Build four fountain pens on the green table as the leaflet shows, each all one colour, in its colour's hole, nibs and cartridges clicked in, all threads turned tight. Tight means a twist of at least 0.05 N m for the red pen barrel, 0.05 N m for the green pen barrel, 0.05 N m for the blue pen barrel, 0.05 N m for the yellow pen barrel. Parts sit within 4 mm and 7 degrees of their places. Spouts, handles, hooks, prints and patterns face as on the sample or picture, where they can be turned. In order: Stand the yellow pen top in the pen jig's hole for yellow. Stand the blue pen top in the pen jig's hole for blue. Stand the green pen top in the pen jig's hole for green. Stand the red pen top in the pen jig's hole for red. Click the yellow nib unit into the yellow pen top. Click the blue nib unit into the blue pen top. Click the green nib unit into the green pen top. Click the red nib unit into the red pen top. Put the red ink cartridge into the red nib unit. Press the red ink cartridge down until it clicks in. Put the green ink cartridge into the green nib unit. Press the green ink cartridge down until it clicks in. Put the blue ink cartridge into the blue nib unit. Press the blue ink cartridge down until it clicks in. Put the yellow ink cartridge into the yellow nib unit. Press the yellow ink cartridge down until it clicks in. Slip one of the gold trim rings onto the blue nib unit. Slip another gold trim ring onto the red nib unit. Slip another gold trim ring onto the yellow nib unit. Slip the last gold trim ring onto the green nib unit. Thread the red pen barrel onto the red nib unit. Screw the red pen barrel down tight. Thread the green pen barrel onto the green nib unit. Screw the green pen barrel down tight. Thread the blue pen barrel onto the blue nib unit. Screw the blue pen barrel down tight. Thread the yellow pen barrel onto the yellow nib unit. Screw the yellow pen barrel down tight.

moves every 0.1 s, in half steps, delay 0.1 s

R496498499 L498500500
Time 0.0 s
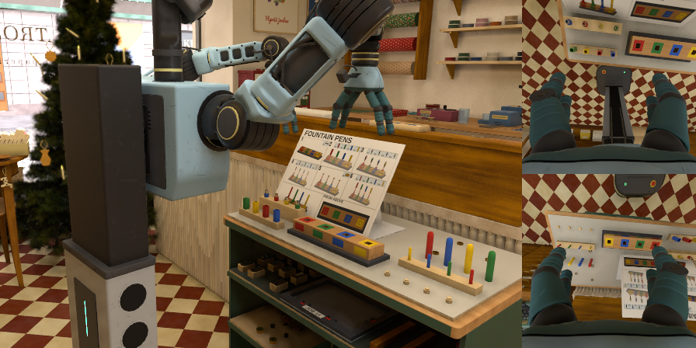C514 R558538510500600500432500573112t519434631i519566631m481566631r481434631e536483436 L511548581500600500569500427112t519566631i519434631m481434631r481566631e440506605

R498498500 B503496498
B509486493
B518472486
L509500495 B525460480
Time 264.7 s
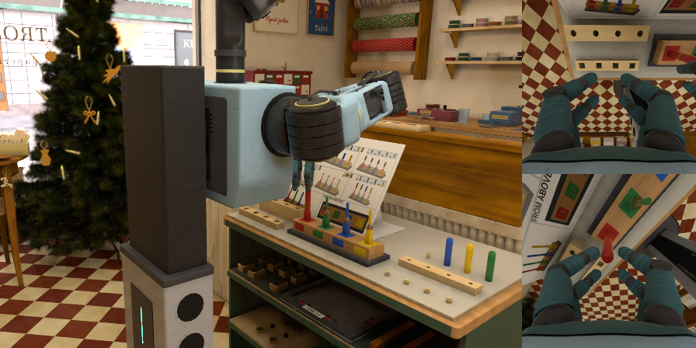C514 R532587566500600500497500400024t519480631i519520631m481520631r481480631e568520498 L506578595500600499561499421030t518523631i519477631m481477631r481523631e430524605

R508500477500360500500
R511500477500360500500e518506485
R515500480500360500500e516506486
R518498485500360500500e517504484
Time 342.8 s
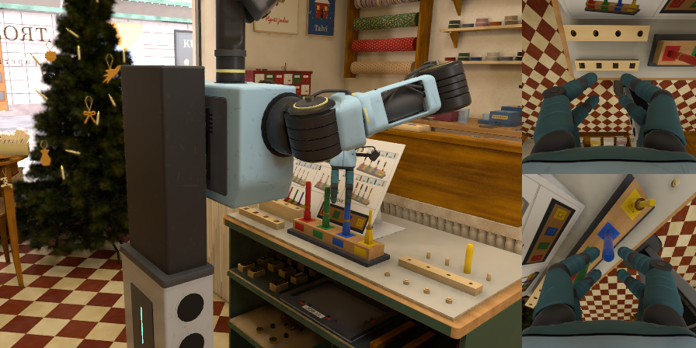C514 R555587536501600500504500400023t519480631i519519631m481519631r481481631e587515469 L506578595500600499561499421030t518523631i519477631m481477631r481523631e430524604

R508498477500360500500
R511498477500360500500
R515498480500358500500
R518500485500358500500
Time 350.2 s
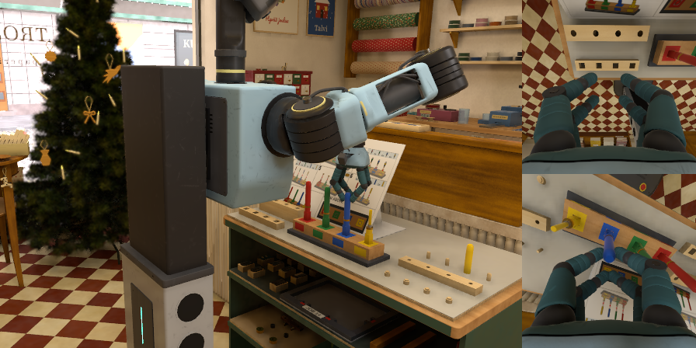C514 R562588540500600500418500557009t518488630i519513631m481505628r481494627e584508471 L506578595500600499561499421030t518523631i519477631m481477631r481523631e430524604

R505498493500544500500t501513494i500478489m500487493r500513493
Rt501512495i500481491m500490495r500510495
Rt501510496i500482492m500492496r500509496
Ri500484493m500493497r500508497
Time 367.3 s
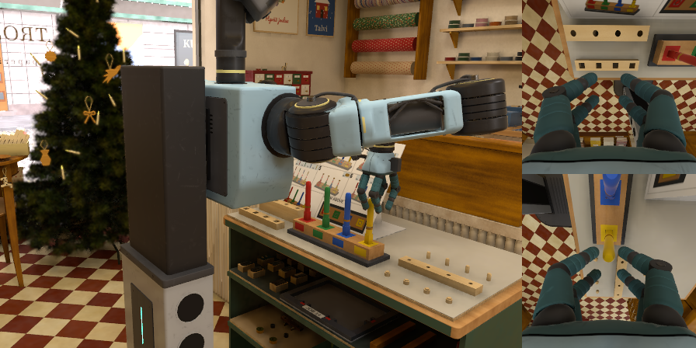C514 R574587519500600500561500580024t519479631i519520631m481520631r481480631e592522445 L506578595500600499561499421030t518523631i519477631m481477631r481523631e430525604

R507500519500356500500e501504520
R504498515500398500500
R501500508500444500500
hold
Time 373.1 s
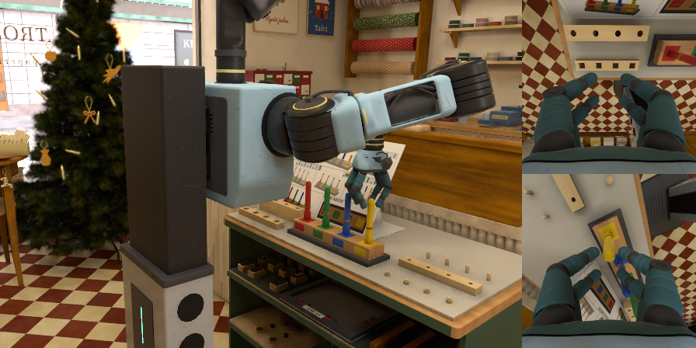C514 R569587526500600500411500454024t519480631i519520631m481519631r481481631e590515455 L506578595500600499561499421030t518523631i519477631m481477631r481523631e430524604

R483500481500350502500
R487500478500350502500
R492498474500350500500
R496498473502350500500
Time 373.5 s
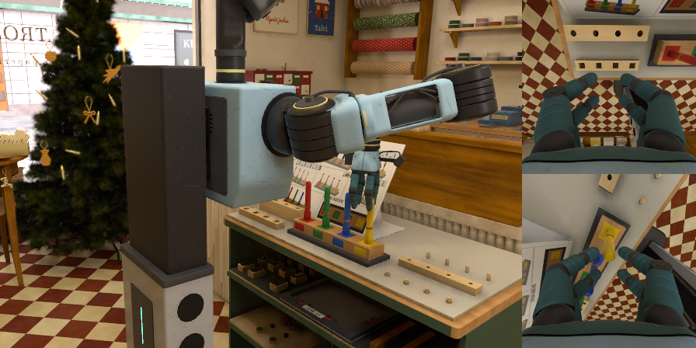C514 R566587523500600500479500402024t519480631i519520631m481520631r481480631e591517452 L506578595500600499561499421030t518523631i519477631m481477631r481523631e430524604

R502498474502350500500e504512472
R506500475500350500500e504510474
R511500477500350500500e501506478
R515500482500350500500
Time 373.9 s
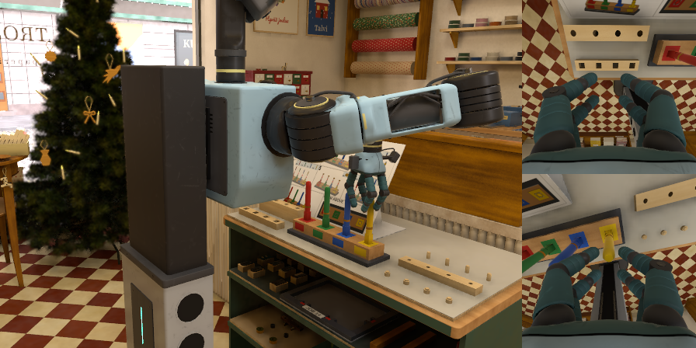C514 R567587519500600500552500415024t519480631i519520631m481520631r481480631e592518448 L506578595500600499561499421030t518523631i519477631m481477631r481523631e430524604

R518500485500350500500
R522500489500350500500
R523498493500350500500e501508490
R522500499500350500500e500504498
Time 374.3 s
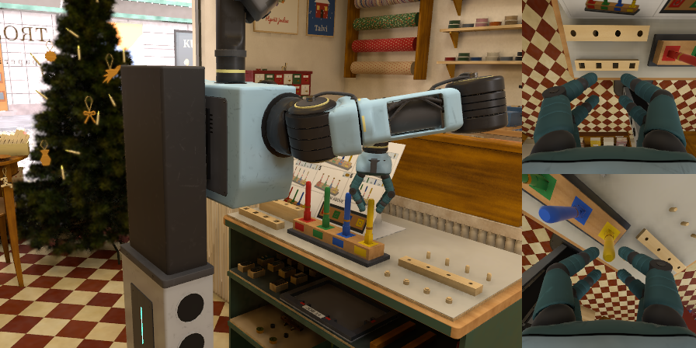C514 R571587517500600500600500496024t519480631i519520631m481520631r481480631e592521444 L506578595500600499561499421030t518523631i519477631m481477631r481523631e430524604

R521500505500350500500
R519500509500350500500
R518498513500350500500
R513498518502350500500
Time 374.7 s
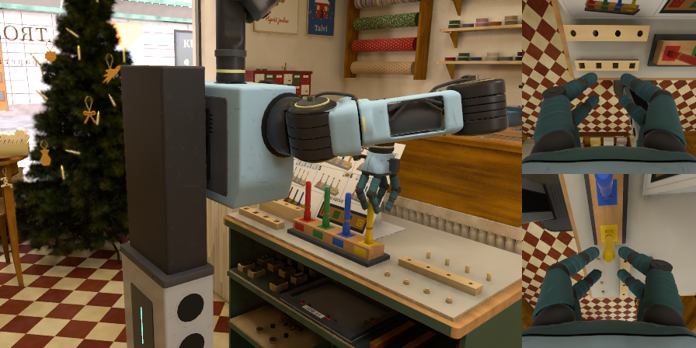C514 R574587518500600500568500574024t519480631i519520631m481520631r481480631e592522445 L506578595500600499561499421030t518523631i519477631m481477631r481523631e430524604

R509500520502350500500e501506518
R504500517502376500500e499498520
R500498510500422498500e500498514
Re499498508
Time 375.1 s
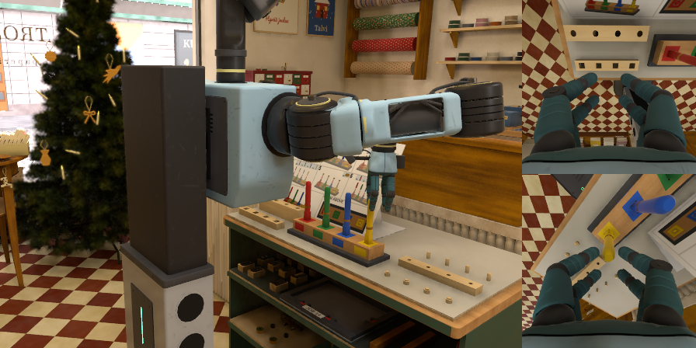C514 R575587522500600500500500600024t519480631i519520631m481520631r481480631e592522448 L506578595500600499561499421030t518523631i519477631m481477631r481523631e430524604

R500498500
hold
hold
R498500498500496500500t500504500i500494500m500495500r500504500
R498500498500492500500
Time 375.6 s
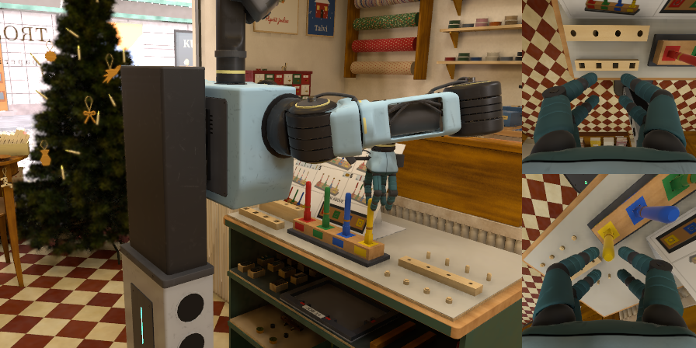C514 R575587522500600500496500600024t519480631i519520631m481520631r481480631e592522448 L506578595500600499561499421030t518523631i519477631m481477631r481523631e430525604

Rt500504500r500505500
Rt500504500i500496499m500496500r500504500
R500498498500508500500t500501500i500497499r500502500
R499498494500524500500t500504499i500492497m500493498r500506498
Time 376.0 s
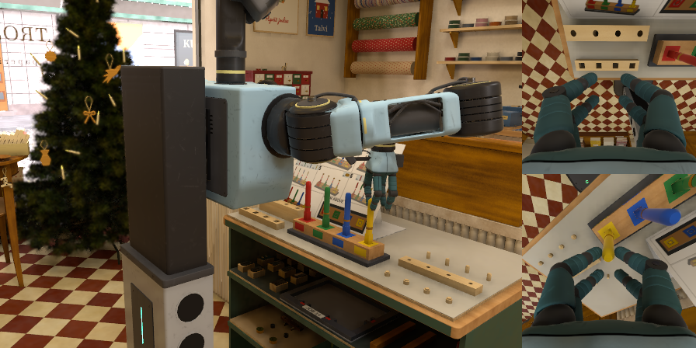C514 R575587522500600500493500600014t519485631i519515631m481515631r481485631e592522448 L506578595500600499561499421030t518523631i519477631m481477631r481523631e430525604

R498498488500564500500t500507497i500487495m500489495r500510495
R495500481500604500500t500508497i500487495m500489495r500511495
R491500478500632500500t500508497i500487495r500509496
R487500478500644500500r500505498e500494484
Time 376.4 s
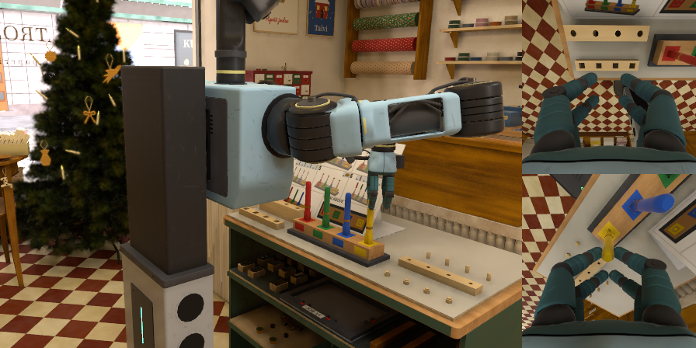C514 R575587520500600500532500595011t519485630i519512630m481506628r481493627e592522446 L506578595500600499561499421030t518523631i519477631m481477631r481523631e430525604

R483500481500648500500e500492488
R480500483500648500500e500490490
R477500489500650500500e498490498
R477498494500648500500e497488506
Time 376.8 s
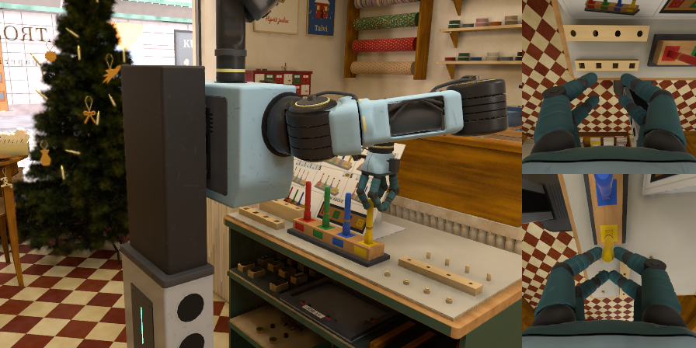C514 R572587517500600500592500538011t519485630i519512630m481506628r481493627e592521444 L506578595500600499561499421030t518523631i519477631m481477631r481523631e430524605

R476498500500650500500
R475498504500648500500
R476498509500648500500
R480500511500648500500
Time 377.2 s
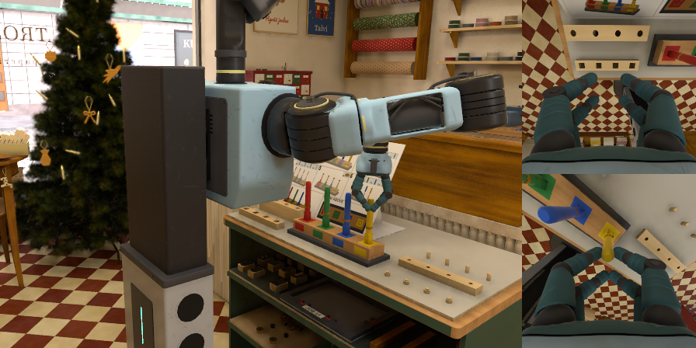C514 R569587518500600500589500454011t519485630i519512630m481506628r481493627e592519446 L506578595500600499561499421030t518523631i519477631m481477631r481523631e430525604

R485500516500650500500e499490522
R489500519500650500500e496484528
R495498521500650498500
R499500522500648498500
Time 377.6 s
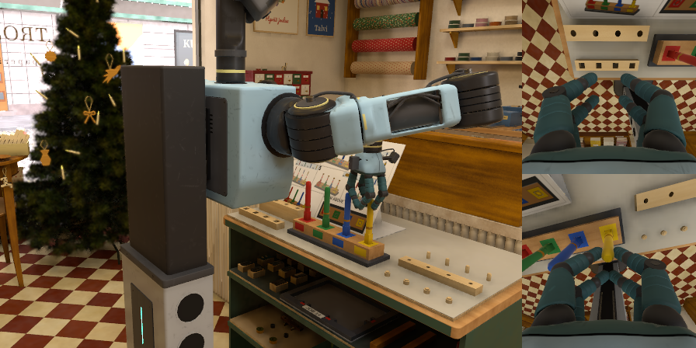C514 R566587521500600500523500403011t519485630i519512630m481506628r481493627e591517451 L506578595500600499561499421030t518523631i519477631m481477631r481523631e430524604

R503498521500648500500
R507498519500648500500
R514498516500650500500e496490516
R516500513500650498500e497488510
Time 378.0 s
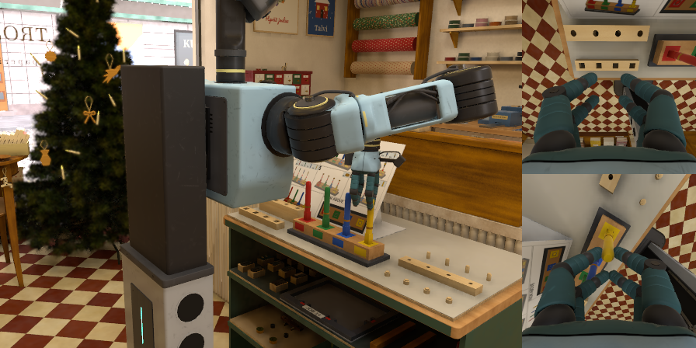C514 R567587524500600500441499419011t519485630i519512631m481506628r481493627e591516454 L506578595500600499561499421030t518523631i519477631m481477631r481523631e430524604

R521500509500648498500e495484509
R521500505500648500500
R522498499500648500500
R523498493500648500500
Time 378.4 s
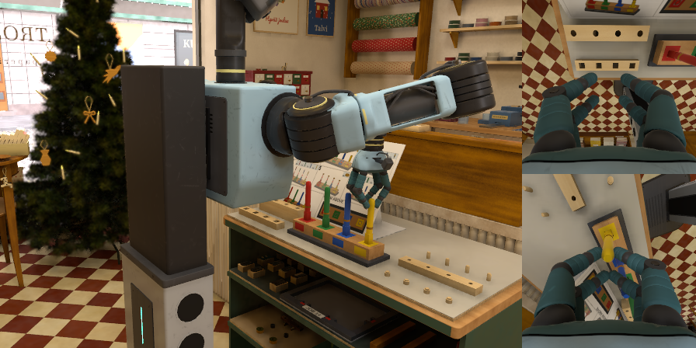C514 R570587526500600500400500493011t519485630i519512630m481506628r481493627e590514455 L506578595500600499561499421030t518523631i519477631m481477631r481523631e430524604

R522500489500648498500
R518500487500642500500
R512500488500602500500
hold
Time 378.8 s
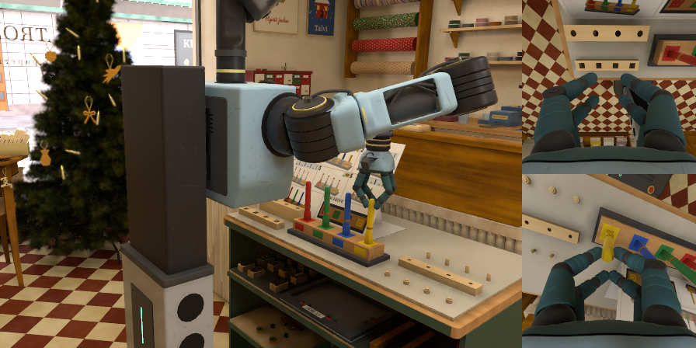C514 R574587525500600500422500562011t519485630i519512631m481506628r481493627e590513453 L506578595500600499561499421030t518523631i519477631m481477631r481523631e430524604

hold
hold
hold
R498498498500504500500t500506498i500491497m500497499r500503499
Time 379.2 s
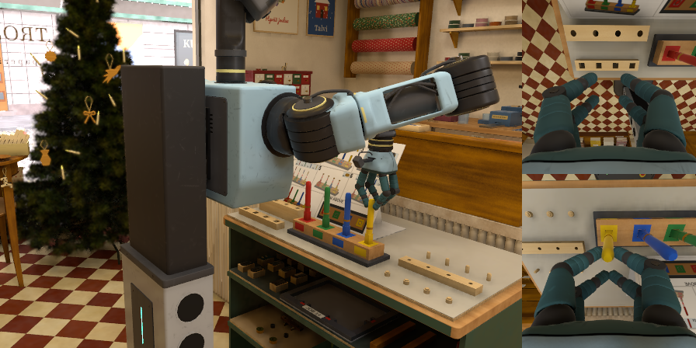C514 R574587525500600500439500579011t519485630i519512631m481506628r481493627e590513452 L506578595500600499561499421030t518523631i519477631m481477631r481523631e430524604

R499498496500508500500t500502499i500497499m500499500r500501500
R498498498500504500500t500499500i500501500m500501500r500499500
R498498500500490498500t500497500i500503500m500503500r500497500
R493498503500448500500t500496500i500504500m500504500r500496500e499498508
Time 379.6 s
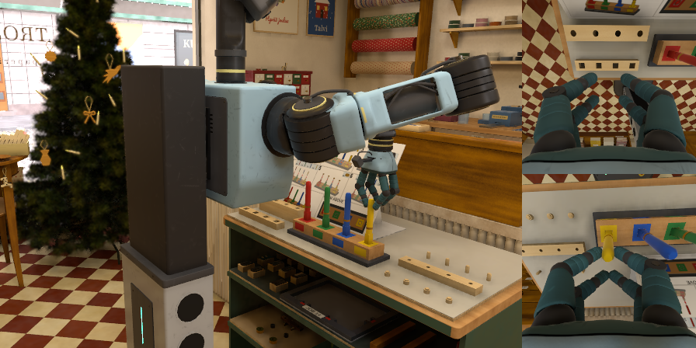C514 R574587525500600500440500580014t519484630i519514631m481508628r481492628e590513452 L506578595500600499561499421030t518523631i519477631m481477631r481523631e430524604

R489498508500406500500
R483500508502376500500t500499500i500504500m500506501r500495501
R479500507502364500500t500499500m500507502r500493502
R477500503502360500500i500503500m500507502r500493502
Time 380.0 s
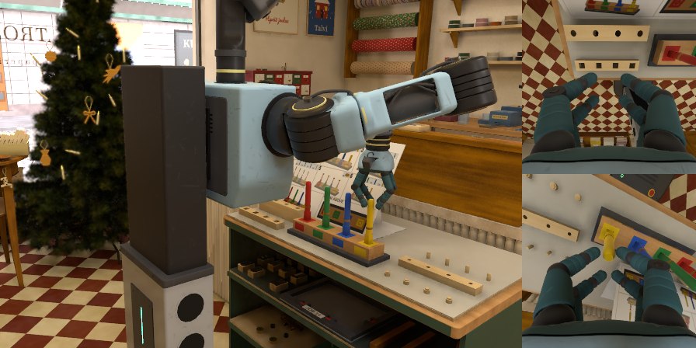C514 R572587526500600500405500531021t519481630i519518631m481513629r481487629e590514454 L506578595500600499561499421030t518523631i519477631m481477631r481523631e430524604

R478498499500360500500t500499501m500506502r500494502e501508508
R477498492500360500500e501506504
R477498489500360500500m500503501r500497501e502506498
R480500485500358500500e503506492
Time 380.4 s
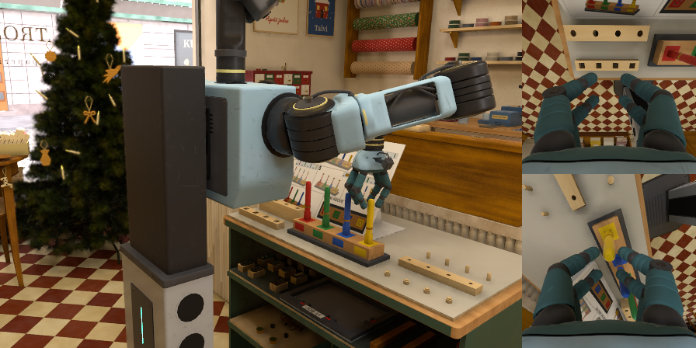C514 R568587526500600500412500452024t519480631i519520631m481519631r481481630e591515454 L506578595500600499561499421030t518523631i519477631m481477631r481523631e430524604

R485500482502358500500
R489500478500360500500
R491500476500360500500
R496500475500360500500
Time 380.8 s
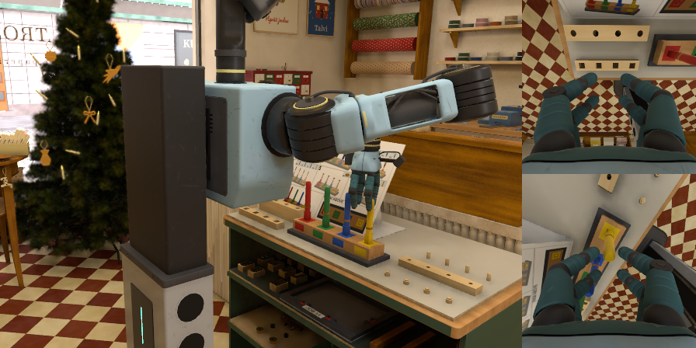C514 R566587523500600500476500403024t519480631i519520631m481520631r481480631e591517452 L506578595500600499561499421030t518523631i519477631m481477631r481523631e430524604

R500498476500360500500
R506498477500360500500e504508476
R509498477500360500500e501504478
R513500482500358500500e501504480
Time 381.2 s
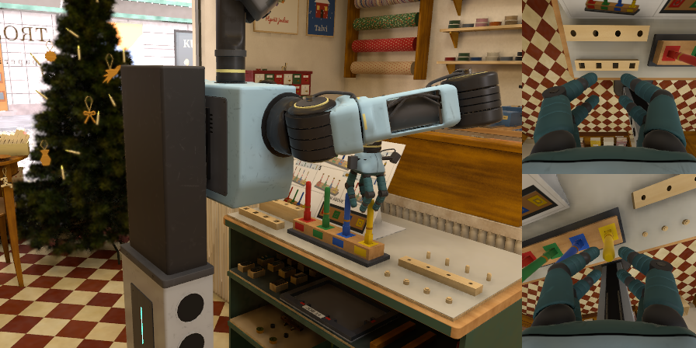C514 R567587519500600500554500416024t519480631i519520631m481520631r481480631e592518448 L506578595500600499561499421030t518523631i519477631m481477631r481523631e430524604

R517500484500358500500e501506482
R520500489500360500500
R522498491500360500500
R521500495500360500500
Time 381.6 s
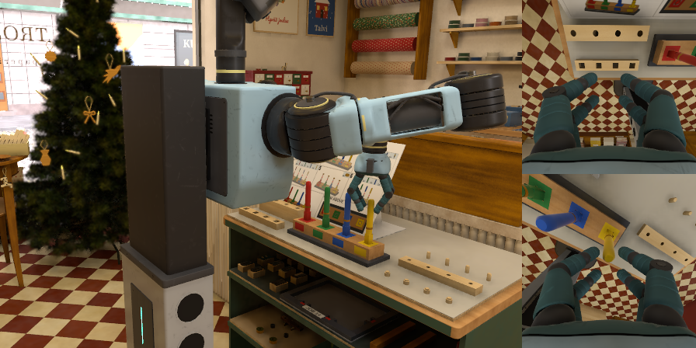C514 R570587517500600500598500482024t519480631i519520631m481520631r481480631e592520445 L506578595500600499561499421030t518523631i519477631m481477631r481523631e430525604

R520500499500366500500
R514500500500404500500
hold
R500498498500482500500
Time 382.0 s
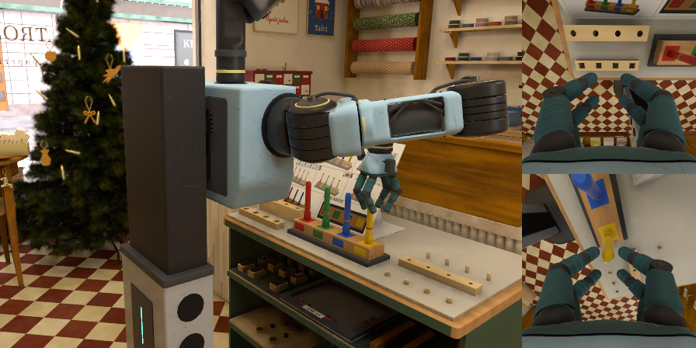C514 R573587517500600500591500542024t519480631i519520631m481520631r481480631e592522444 L506578595500600499561499421030t518523631i519477631m481477631r481523631e430524604

R498500498
hold
hold
R500500498500496500500t500506500i500495500m500496500r500504500
R500498498500492500500
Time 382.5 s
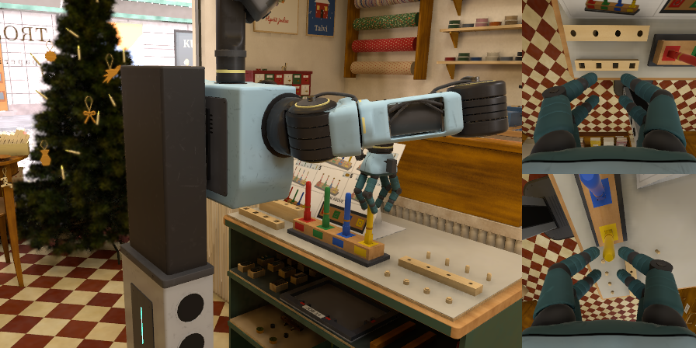C514 R573587517500600500590500544024t519480631i519520631m481520631r481480631e592522444 L506578595500600499561499421030t518523631i519477631m481477631r481523631e430524604

Rt500506500i500495500m500496500r500504500
Ri500496500m500496500r500504500
R498500498500508500500t500503499i500496499m500496499r500504499
R496500497500524500500t500506497i500491496m500492497r500508497e500494500
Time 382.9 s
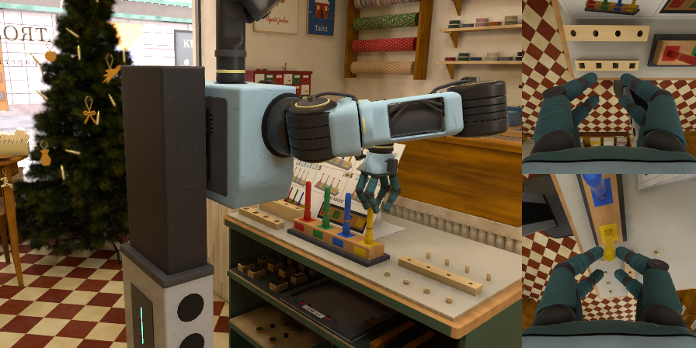C514 R573587517500600500589500547014t519486632i519516631m481515631r481485631e592522444 L506578595500600499561499421030t518523631i519477631m481477631r481523631e430524604

R488500496500560500500t500509496i500487494m500489495r500511495
R482500495500598500500r500509496
R478498497500624500500t500509497i500487495r500506498e499492504
R478498499500636500500m500496499e499490506
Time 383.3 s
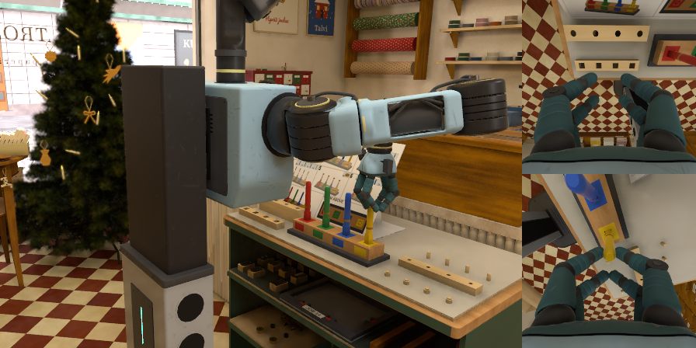C514 R571587517500600499599500511011t519487631i519514630m481507627r481493627e592521445 L506578595500600499561499421030t518523631i519477631m481477631r481523631e430524604

R479498505500638498500e498484516
R479500507500640498500
R482500513500640500500
R485500516502640500500
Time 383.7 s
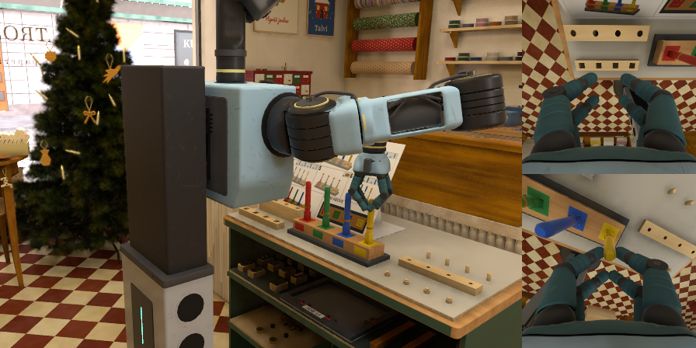C514 R568587518500600500577500436011t519488631i519514631m481506628r481493628e592519447 L506578595500600499561499421030t518523631i519477631m481477631r481523631e430524604

R489498519500640500500
R493498517500640500500e496488524
R497498518500640500500e494484523
R501500518500640500500
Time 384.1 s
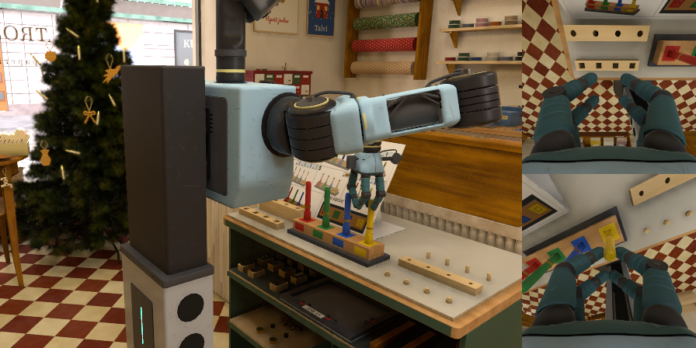C514 R566587521500600500506500400011t519488631i519514631m481506628r481493628e591517451 L506578595500600499561499421030t518523631i519477631m481477631r481523631e430524604

R505500519500640500500
R509498518500640500500
R516498515500638498500
R519500511500638498500
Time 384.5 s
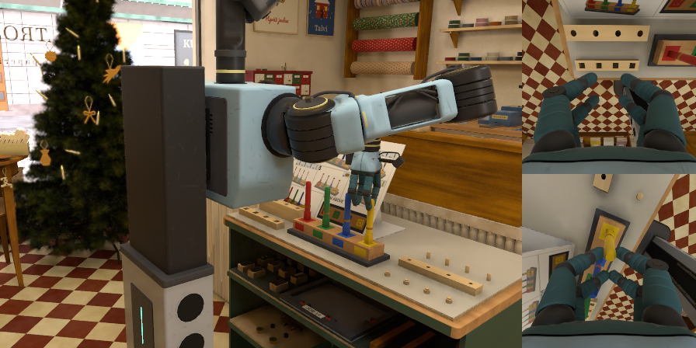C514 R567587525500600500432500427011t519488631i519514631m481506628r481493628e591516454 L506578595500600499561499421030t518523631i519477631m481477631r481523631e430524604

R519500505500640500500e497490506
R520500501500640500500e495484503
R521498497500640500500
R521498493500640500500
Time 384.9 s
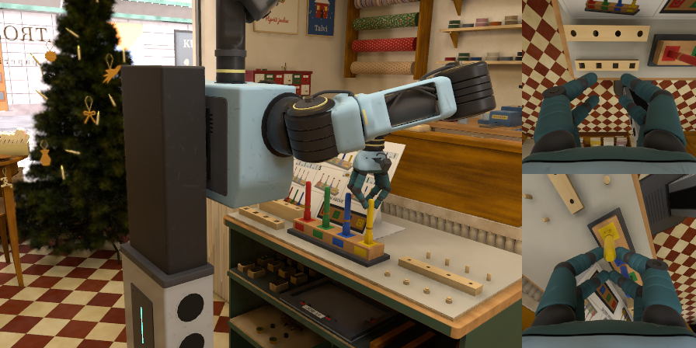C514 R570587526500600500401500489010t518488631i519514631m481506628r481493628e590515454 L506578595500600499561499421030t518523631i519477631m481477631r481523631e430524604

R520498489500640500500t500506498i500489496m500497499r500503499
R516500486500632500500i500492497m500498499r500502499
R510498487500594500500t500503499i500496499m500500501r500500501
R503500492500550500500t501502500i500499500m500502501r500498501
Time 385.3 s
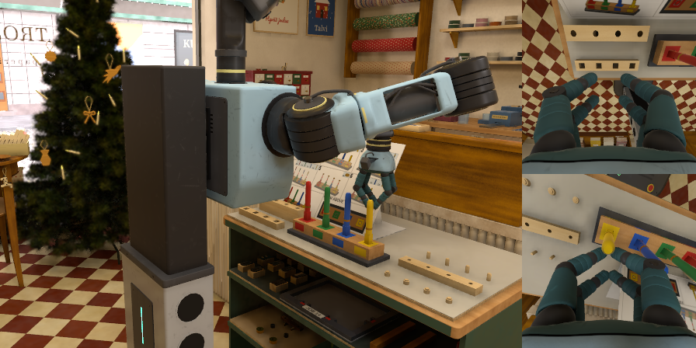C514 R574587525500600500429500570002t518490630i519508629m481507628r481493628e590513452 L506578595500600499561499421030t518523631i519477631m481477631r481523631e430524604

Ri500501501m500503501r500497501
R496500497500504500500t500501500i500501501m500503501r500497501
Ri500501501m500503501
Rr500498501
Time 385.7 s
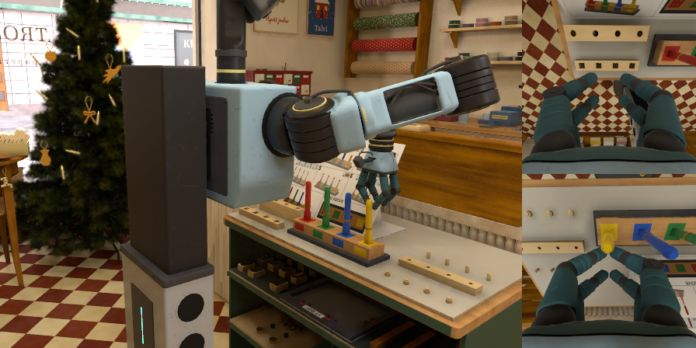C514 R575587525500600500439500580003t518490631i519509630m481509629r481490629e590512452 L506578595500600499561499421030t518523631i519477631m481477631r481523631e430524604

Rt501500500i500501500m500502501r500498501
R497500495500500500500m500501500r500499500
R497500495500504500500t501500500i500499500m500499500r500501500
R494500497500486500500t500498500i500502500m500501500r500499500
R491500503500448500500t500496500i500504500m500503500r500496500
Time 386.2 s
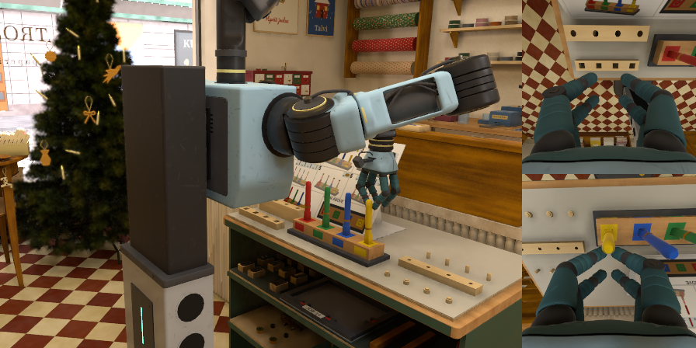C514 R575587525500600500441500580004t518490631i519510630m481511630r481489630e590512452 L506578595500600499561499421030t518523631i519477631m481477631r481523631e430524604

R487500506500420500500t500490500i500509500m500507500r500493500
R487500506500412500500t500490500i500510500m500507500r500493500
R487498504500428500500i500508501m500506501r500495501e498498512
R491498503500448500500t500498500i500503501m500504501r500497501e499498508
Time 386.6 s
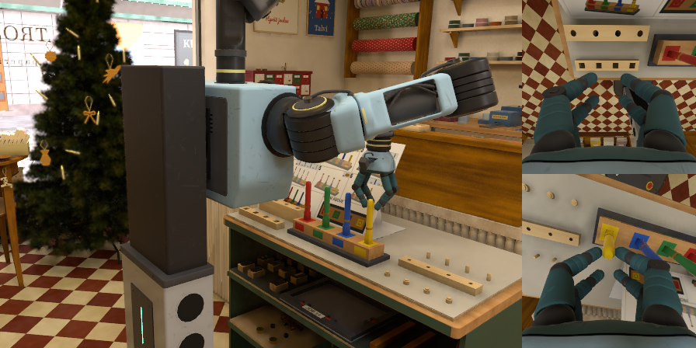C514 R573587526500600500413500550022t518480631i519519630m481517630r481483630e590514454 L506578595500600499561499421030t518523631i519477631m481477631r481523631e430524604

R494500499500468500500r500498501
R496500499500482500500
R498500498500490500500
Rr500499500
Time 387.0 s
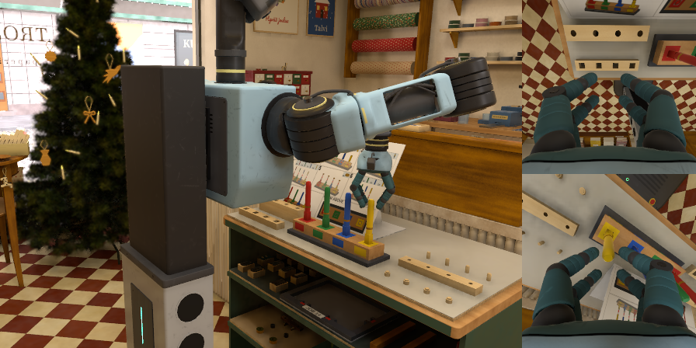C514 R572587526500600500405500532025t518480631i519520631m481519631r481481631e590514454 L506578595500600499561499421030t518523631i519477631m481477631r481523631e430524604

hold
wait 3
R498498498502496500500t500504500i500495500m500496500r500505500
R498498498502492500500
Rt500504500i500495500m500495500
